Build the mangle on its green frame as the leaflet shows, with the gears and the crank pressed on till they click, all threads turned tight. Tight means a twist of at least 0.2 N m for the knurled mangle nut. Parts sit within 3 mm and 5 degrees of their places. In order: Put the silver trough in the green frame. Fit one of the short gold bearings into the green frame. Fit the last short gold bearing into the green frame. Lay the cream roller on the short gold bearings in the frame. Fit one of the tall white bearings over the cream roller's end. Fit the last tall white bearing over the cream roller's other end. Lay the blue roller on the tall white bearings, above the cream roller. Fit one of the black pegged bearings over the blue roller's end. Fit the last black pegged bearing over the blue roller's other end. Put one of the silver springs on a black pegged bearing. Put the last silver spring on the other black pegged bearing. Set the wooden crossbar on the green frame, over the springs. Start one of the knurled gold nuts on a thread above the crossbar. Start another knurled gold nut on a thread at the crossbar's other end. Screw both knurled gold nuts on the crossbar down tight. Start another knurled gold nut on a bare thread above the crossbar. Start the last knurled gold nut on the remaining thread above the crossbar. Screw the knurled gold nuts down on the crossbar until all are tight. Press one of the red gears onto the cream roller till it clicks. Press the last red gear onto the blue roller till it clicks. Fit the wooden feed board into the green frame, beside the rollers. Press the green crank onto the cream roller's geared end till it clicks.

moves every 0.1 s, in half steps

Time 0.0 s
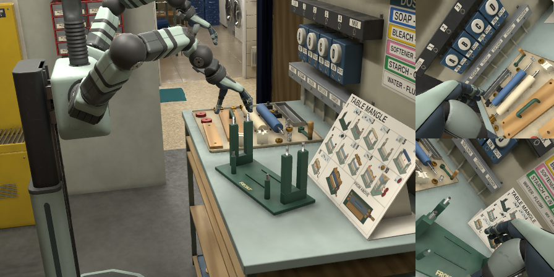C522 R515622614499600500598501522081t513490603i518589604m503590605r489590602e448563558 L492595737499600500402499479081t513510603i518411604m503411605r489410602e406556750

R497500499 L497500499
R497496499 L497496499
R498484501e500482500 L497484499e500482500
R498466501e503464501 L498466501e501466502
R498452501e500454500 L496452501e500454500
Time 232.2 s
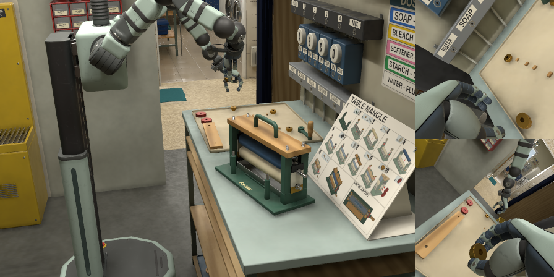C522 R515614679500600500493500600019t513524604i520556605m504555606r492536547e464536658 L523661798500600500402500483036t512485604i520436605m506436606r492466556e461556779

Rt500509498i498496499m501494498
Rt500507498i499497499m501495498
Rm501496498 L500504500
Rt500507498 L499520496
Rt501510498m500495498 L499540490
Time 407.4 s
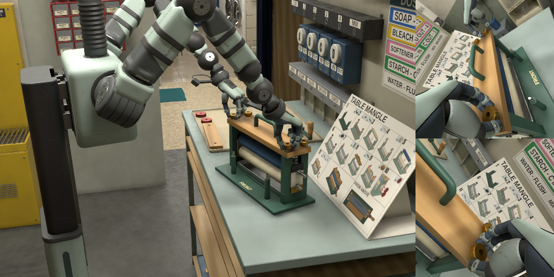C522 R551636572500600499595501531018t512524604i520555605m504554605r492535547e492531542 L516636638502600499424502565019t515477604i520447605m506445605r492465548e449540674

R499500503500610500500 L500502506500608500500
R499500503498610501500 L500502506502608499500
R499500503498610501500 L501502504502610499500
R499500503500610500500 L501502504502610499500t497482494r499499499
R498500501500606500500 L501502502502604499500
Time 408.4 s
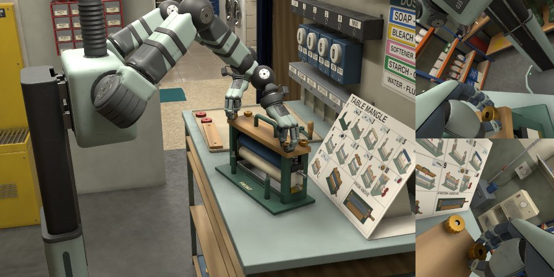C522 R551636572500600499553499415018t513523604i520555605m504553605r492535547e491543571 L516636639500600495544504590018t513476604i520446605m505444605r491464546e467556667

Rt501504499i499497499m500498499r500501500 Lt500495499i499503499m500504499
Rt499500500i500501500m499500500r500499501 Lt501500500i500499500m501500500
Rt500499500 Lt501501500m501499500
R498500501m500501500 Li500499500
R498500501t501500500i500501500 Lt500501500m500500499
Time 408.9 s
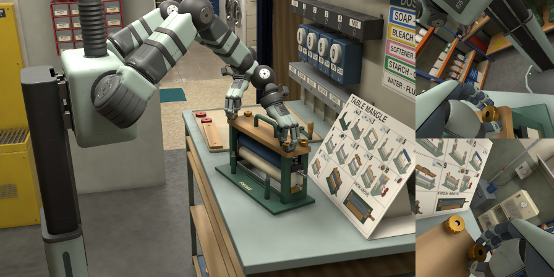C522 R551635572499600499554500416022t512521604i521557605m504555606r492535548e491543571 L516635639500600496544504590023t514478604i521443605m506442606r491464546e467556667

Rt500498500i500503500m500502500 Lt500503500i499498500m500498500
Rt500494500i500507500m500508500r500500502 Lt500506500i499494500m500494499r500501502
Rt500494500m501510499r500499504 Lt499506500i499492499m500493499r500501504
Ri499504500m501507499r500499505 Li499494500m500496500r500500505
Ri499501500m501502500r500499505 Li500498500r500501505
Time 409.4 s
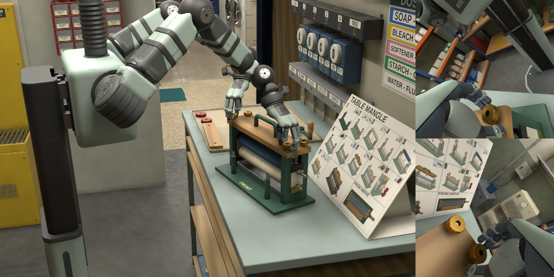C522 R551635573499600499554500416036t512516604i521564605m505564605r492534551e491543571 L516636640500600496543504590035t513484604i520436605m506435605r491465550e467556667

Rr500500504 Lm500501500r501501504
R497502499500496500500 L497502499502494499500r501501503
R499502498500460500500 L497502499500460500500i500501500r500501503
R499500498500418500500 L497500499500420500500
R495498497500396500500 L496498499500396500500
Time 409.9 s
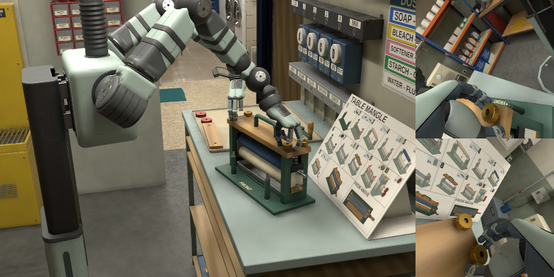C522 R552636573499600499576500435036t512515604i520564605m505564605r492534555e489538567 L517636640501600497515503599036t513484604i520436605m506436605r491466555e462552670

R493498498502390499500 L496498499500392500500e438454536
R497500497502390499500 L497500499500392500500
R501502497502392499500e522482388 L501500497500394500500
R501502497502392499500 L501500497499392498500
R501502496502392499500 L499500496499392498500
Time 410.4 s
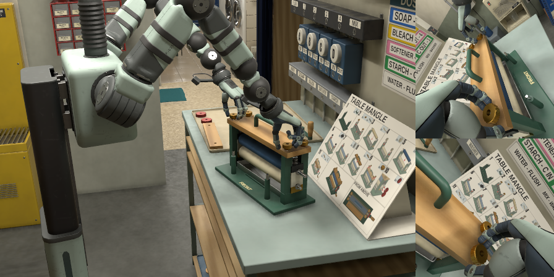C522 R551636573500600499592500539036t512515604i520564605m505564605r492534555e491531542 L516636639502600499419502558036t513484604i520436605m506436605r491466556e449540674

R499500496502392499500 L499498496499396498500
R499500498500394500500 L501498497500398500500e518468423
R501502497500394500500 L501500497500396500500e534488429
R501502497500392500500 L501502497500394500500e549508435
R499502498502390499500 L501502497497392499500
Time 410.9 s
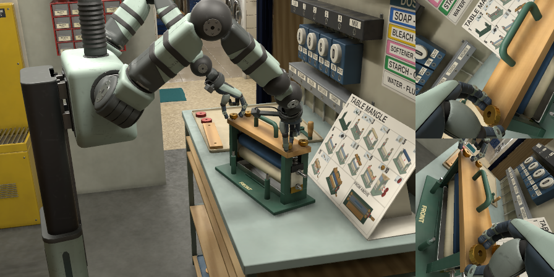C522 R551635573501600500518500598036t512515604i520564605m505564605r492534555e500540526 L516636639501600502406501466036t513484604i520436605m506436605r491466556e455535658

R498502501503390501500 L501502497500392500500
R497502499500390500500 L499502496500390500500
R497502497500394500500 L499502496500392500500e547540416
R496502501500428500500 L497502499500426500500
R496502501498470501500 L497504499499470503500
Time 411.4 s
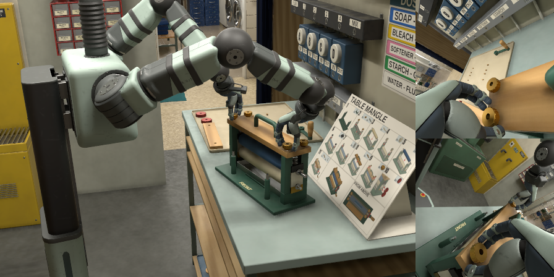C522 R552636572500600501439499580036t512515604i520564605m505564605r492534555e512557530 L517636639499600503461502408036t513484604i520436605m506436605r491466556e466541635

L494502500500494500500
L494500500
L497502499500500500500
R500502500
Rt500501500i500499500m500499500 Li500501500
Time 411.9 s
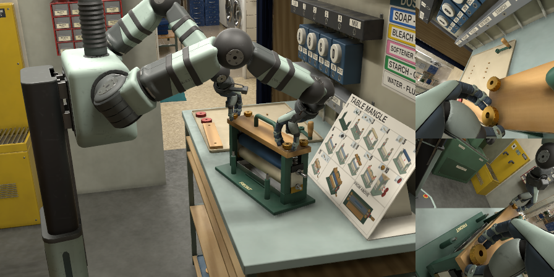C522 R552635572499600501439499579036t512515604i520564605m505564605r492534555e512557530 L517636639499600503462502408036t513484604i520436605m506436605r491466556e466542635

Rt500505500i500495500m500495500 Lt500496500i500504500m500504500
Ri500495500m500495500 L496500501i500505500
Rt500505500i500495500m500495500 Lt500496500i500505500m500504500
Rt500504500i500495500m500495500 Lt500496500i500505500m500504500
Rt500504500i500495500m500495500 Li500505500m500504500
